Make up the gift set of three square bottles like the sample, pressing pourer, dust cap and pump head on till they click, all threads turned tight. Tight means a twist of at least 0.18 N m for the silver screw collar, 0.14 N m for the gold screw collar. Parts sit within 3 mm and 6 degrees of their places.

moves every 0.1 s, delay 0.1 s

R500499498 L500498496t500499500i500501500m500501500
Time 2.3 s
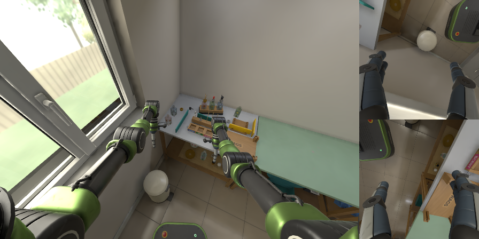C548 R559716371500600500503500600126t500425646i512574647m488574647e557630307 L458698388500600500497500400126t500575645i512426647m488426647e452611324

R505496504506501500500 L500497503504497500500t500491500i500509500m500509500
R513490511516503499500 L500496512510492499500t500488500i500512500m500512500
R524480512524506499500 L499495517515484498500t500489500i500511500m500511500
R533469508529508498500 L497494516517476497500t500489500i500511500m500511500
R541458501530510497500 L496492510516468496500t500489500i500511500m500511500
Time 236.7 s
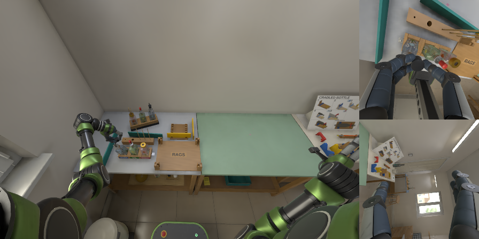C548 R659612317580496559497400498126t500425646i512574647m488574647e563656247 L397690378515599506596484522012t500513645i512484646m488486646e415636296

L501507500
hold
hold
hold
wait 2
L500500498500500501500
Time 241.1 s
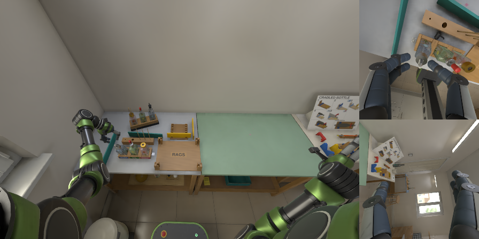C548 R659612317580496559497400498126t500425646i512574647m488574647e563656247 L390688377501600500597499523035t500526645i512474646m488474647e415634297

hold
L502501496502497498500t500509500i500491500m500492500
L503503492505493496500t500510500m500491500
L504506487508488494500
L505507485510485493500
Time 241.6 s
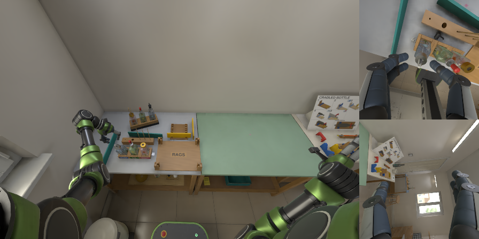C548 R658612317580496559497400498126t500425646i512574647m488574647e563656247 L390688376502600501597498526047t500533645i512469647m488468647e416636296

L505507483510484493500
L505507484510485493500i500499500
L504506487508487495500
L504504490507490496500
hold
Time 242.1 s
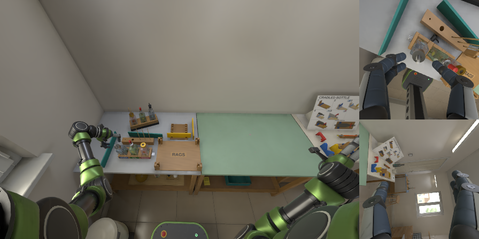C548 R659612317580496559497400498126t500425646i512574647m488574647e563656247 L392691372508599513590487542054t500536645i512466646m488465647e419644284

L501501496
hold
hold
hold
L501507501
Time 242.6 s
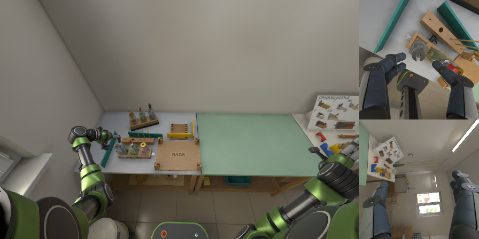C548 R659612317580496559497400498126t500425646i512574647m488574647e563656247 L393692370510598519586482547054t500536645i512465646m488465647e421646280

L502515502
L503521504500500499500
L503524504
L502523504
L502521503
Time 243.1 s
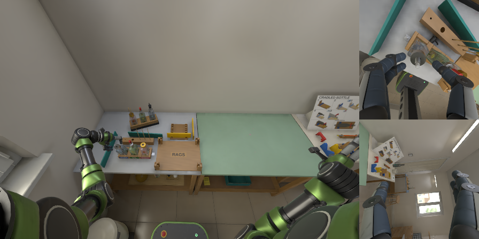C548 R658612317580496559497400498126t500425646i512574647m488574647e563656247 L393698371511598519586482547054t500536645i512465646m488465647e421646281

L501514502
hold
hold
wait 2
L500500499500501500500t500496500i500504500m500504500
Lt500495500i500505500m500505500
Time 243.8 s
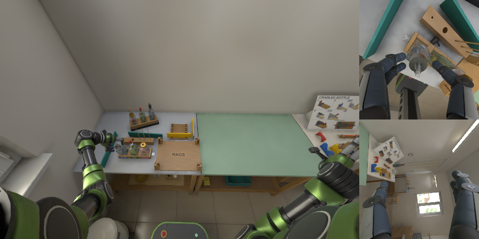C548 R658612317580496559497400498126t500425646i512574647m488574647e563656247 L394703372511598519586482547054t500536645i512465646m488465647e421645282

Li500505500m500505500
Lt500495500i500505500m500505500
Lt500496500i500505500m500505500
Lt500496500i500505500m500505500
Lt500496500i500505500m500505500
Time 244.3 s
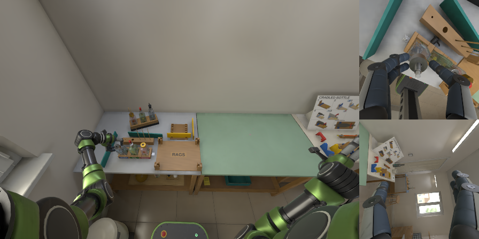C548 R659612317580496559497400498126t500425646i512574647m488574647e563656247 L394703372511598519587482546040t500529645i512472647m488472647e420645282

Lt500496500i500505500m500505500
Lt500496500i500505500m500505500
Lt500496500i500505500m500505500
Lt500501500i500502500m500501500
Lt500496499i500502499m500503499
Lt500492497i500505498m500506498
Lt500488496i500507497m500508497
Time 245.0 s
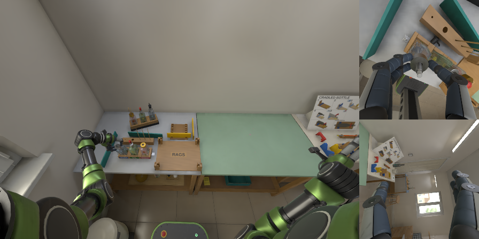C548 R659612317580496559497400498126t500425646i512574647m488574647e563656247 L394703372511598519587482546030t500526645i512479647m488478647e420645282

L501499499
L503497502497500502500i500508498
L505497506494500504500m500508498
L507496511490500506500
L508497513488500507500
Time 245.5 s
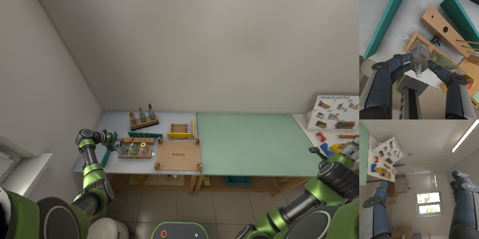C548 R659612317580496559497400498126t500425646i512574647m488574647e563656247 L394703373509598516587484547028t500524645i512479646m488479646e421645283

L508499513488499507500
L507501511490499506500
L505504507493500504500
L503506503
hold
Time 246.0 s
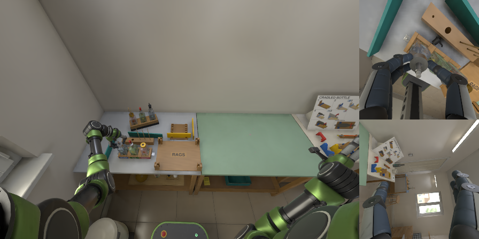C548 R658612317580496559497400498126t500425646i512574647m488574647e563656247 L397704377501600502587498549028t500524645i512479646m488479647e421641291

hold
L500500499
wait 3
Lt500495499i500504499m500504499
Lt500501500i500501500m500501500
Lt500502500i500499500m500498500
Lt500503500i500497500m500497500
Lt500503500i500496500m500496500
Lt500506500i500491500m500492500
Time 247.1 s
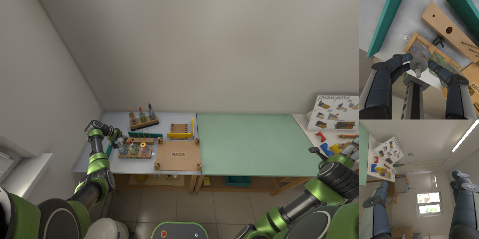C548 R658612317580496559497400498126t500425646i512574647m488574647e563656247 L397705378500600500588499548031t500526645i512478647m488477647e421640293

Lt500504501
Li500495500
Lt500501501
Lt500501500
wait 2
L500493499
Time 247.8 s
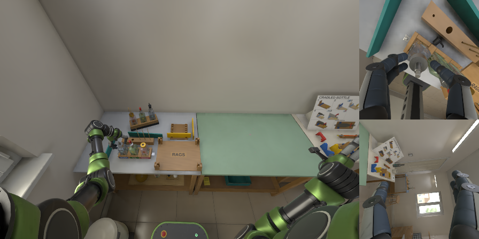C548 R658612317580496559497400498126t500425646i512574647m488574647e563656247 L397705378501600500588499548046t500532646i512469647m488469647e421640292

L500484499
L500474499
L500468499
L500465499
L500463499
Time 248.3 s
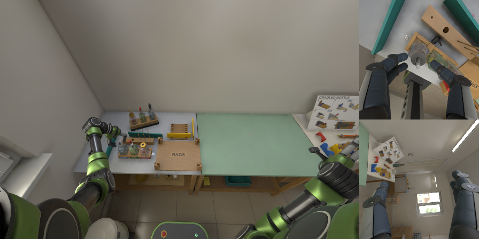C548 R658612317580496559497400498126t500425646i512574647m488574647e563656247 L397698378500600501588499548046t500532645i512469647m488469647e421640292

L500465499
L500470499
L501478499
hold
hold
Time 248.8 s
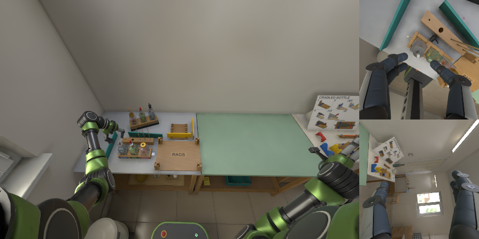C548 R658612317580496559497400498126t500425646i512574647m488574647e563656247 L397686378500600501588499548046t500532645i512469647m488469647e421640292

hold
hold
hold
B503502500
B512507500
B525514500
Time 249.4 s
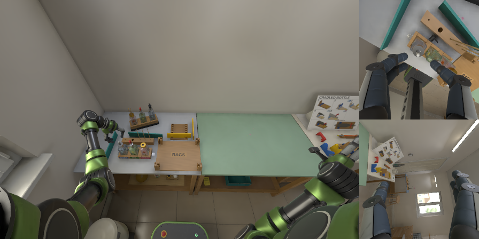C548 R658612317580496559497400498126t500425646i512574647m488574647e563656247 L397686378501600500588499548046t500532645i512469647m488469647e420640293

L498502502 B537521501
L496504504499500500500 B546526501
B550528501
B549527501
B542524501
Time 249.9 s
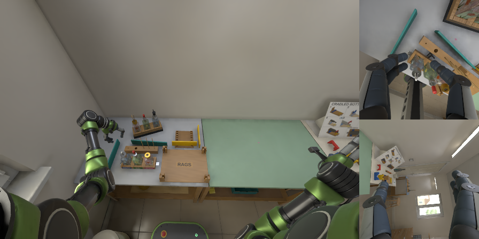C548 R659612317580496559497400498126t500425646i512574647m488574647e565656243 L397686377500600500588500548046t500532645i512469647m488469647e422640289

B532519500
B520511500
hold
hold
hold
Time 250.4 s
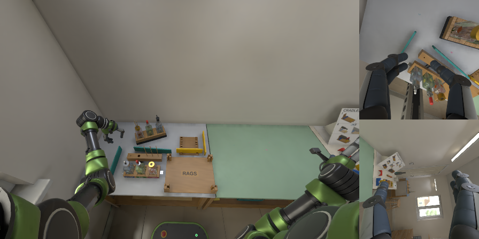C548 R659612316581496559497400498126t500425646i512574647m488574647e564656245 L397686376500600500588500548046t500532645i512469647m488469647e422640290

hold
hold
hold
L499501501
hold
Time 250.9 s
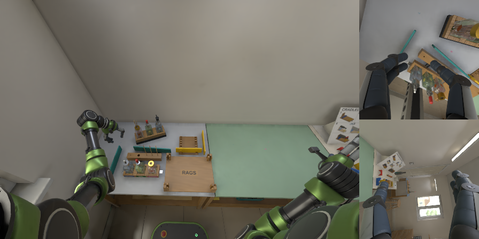C548 R659612317580496559497400498126t500425646i512574647m488574647e563656247 L397686378500600500588500548046t500532645i512469647m488469647e420640293

hold
hold
hold
hold
hold
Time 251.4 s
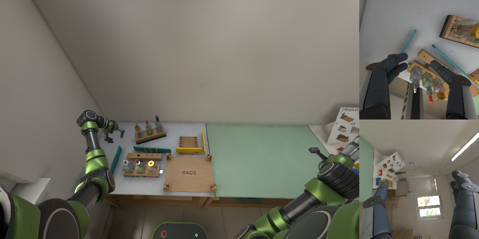C548 R658612317580496559497400498126t500425646i512574647m488574647e563656247 L397686378500600500588500548046t500532645i512469647m488469647e420640293

L503490497500501500500
L508482494499503499500
L520481485497509498500
L532487478494514496500
L541497473492518495500
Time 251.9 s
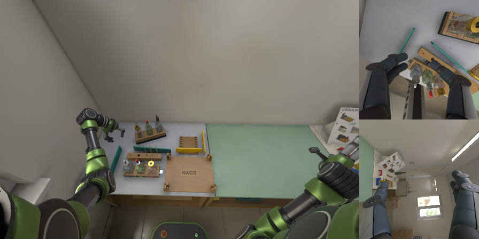C548 R659612317580496559497400498126t500425646i512574647m488574647e563656247 L399682376501600499589500546046t500532645i512469647m488469647e421640292

L545506473492519495500
L548518475493518496500
L548529477494517497500
L542541477494516497500
L533550476492515497500
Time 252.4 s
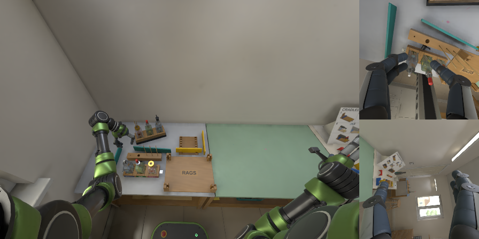C548 R658612317580496559497400498126t500425646i512574647m488574647e563656247 L416685367505599489597498523046t500532645i512469647m488469647e428644289

L522556478493512498500
L513558483494509499500
L507557489
L503555493
L501546496
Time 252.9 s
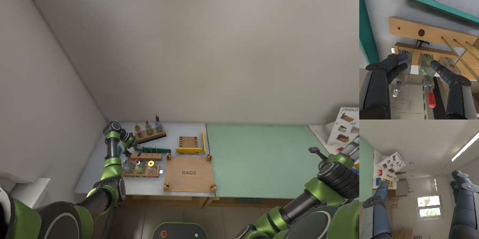C548 R658612317580496559497400498126t500425646i512574647m488574647e563656247 L425708359505598480600497508046t500532645i512469647m488469647e431646287

L500536498
L500522499
hold
hold
hold
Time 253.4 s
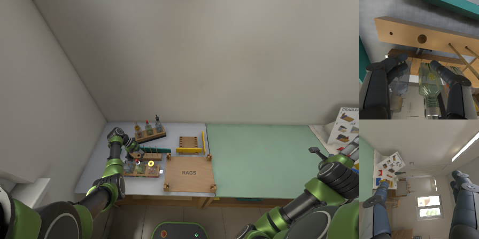C548 R658612317580496559497400498126t500425646i512574647m488574647e563656247 L425720358505598479600497508046t500532645i512469647m488469647e431644289

hold
Lt500494500i500505500m500493500
Lm500492501
Lt500495500i500505500m500492501
Li500505500m500492500
Lm500491500
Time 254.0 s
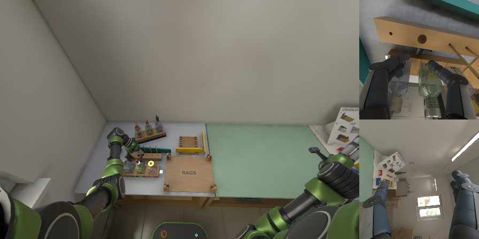C548 R658612317580496559497400498126t500425646i512574647m488574647e563656247 L425720359504598480600497508042t500526645i512474647m488461648e431645289

Lm500491500
Lm500491500
Lm500491499
Lm500491499
Lm500491499
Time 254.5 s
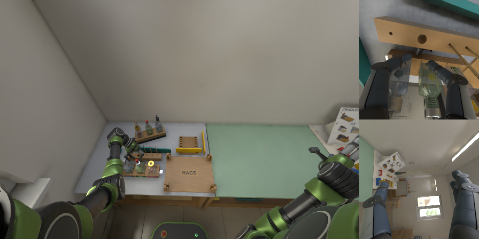C548 R658612317580496559497400498126t500425646i512574647m488574647e563656247 L425720358504598480600497508046t500526645i512477647m488447647e431645289

Lm500491499
Lm500491498
Lm500491498
Lm500492498
Lm500503502
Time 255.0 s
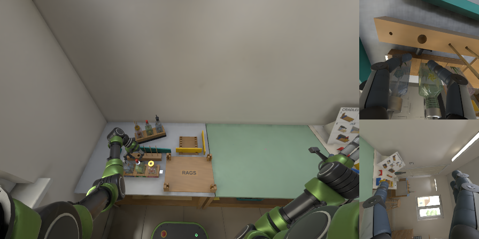C548 R658612317580496559497400498126t500425646i512574647m488574647e563656247 L425720358504598480600497508053t500526645i512477647m488434645e431645289

Lm500499500
Lm500492497
Lm500492497
Lm500492497
Lm500492497
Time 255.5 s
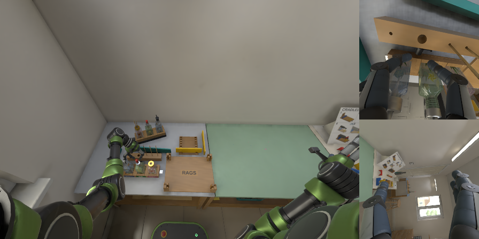C548 R658612317580496559497400498126t500425646i512574647m488574647e563656247 L425720358504598480600497508057t500526645i512477647m488427643e431645289

Lm500492497
Lm500492496
Lm500494497
Lm500495498
hold
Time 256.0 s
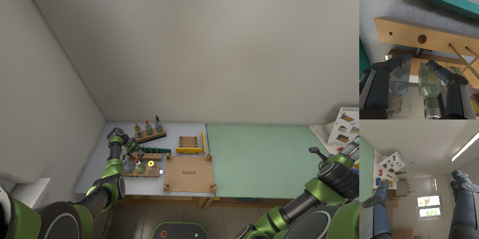C548 R658612317580496559497400498126t500425646i512574647m488574647e563656247 L425720358504598480600497508062t500526645i512477647m488416639e431645289

Lm500497499
Lm500497499
hold
Lm500497499
L500500499m500497499
L500505498m500497499
L500510497500500499500m500497498
L500514496m500497498
L500515496m500497498
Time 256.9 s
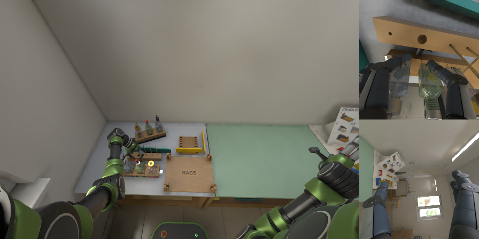C548 R658612317580496559497400498126t500425646i512574647m488574647e563656247 L425721358505598480600497508066t500526645i512477647m488408636e431644289

L501515496m500498499
L501514496500501500500m500498499
L501510497
L500506498m500498499
hold
